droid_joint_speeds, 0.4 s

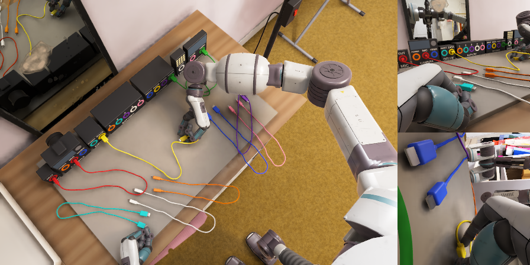R joints 83 42 -77 79 130 -87 -164, 650 -115 28, 6 77 -64, -99 10 3, 10, tips 21 37 153, 23 80 155, 9 54 93. L joints 2 14 18 126 64 -64 -14, 484 238 -6, 14 -55 -82, -94 18 -29, 0, tips 46 -81 126, 29 -55 79, 8 -50 80. Torso joints 481. Base. Camera 374 84 1095, 22 -22 -95, -70 -71 0

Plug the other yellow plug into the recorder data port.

[0.00, 0.00, 0.00, 0.00, 0.00, 0.00, 0.00, 1.00, 0.001, 0.009, 0.000, 0.001, -0.009, 0.001, 0.000, 0.000, 0.000, 0.00, 0.00, 0.00, 0.00, 0.00, 0.00, 0.00, 1.00, 0.000, 0.000, 0.000, 0.000, 0.000, 0.000, 0.000, 0.000, 0.000, 0.000, 0.000, 0.000, 0.000]
